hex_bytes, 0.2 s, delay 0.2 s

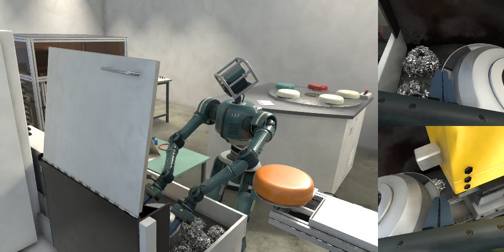R -228 881 1295, -64 54 -55, -64 2 77, 1. L -59 874 1085, -56 63 -53, -65 5 75, 0. Base. Camera 1747, 1 32 95, 100 -3 0

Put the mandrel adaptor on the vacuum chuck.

7FC7F6806800800800FFF7F9806803800800800FFF800800800
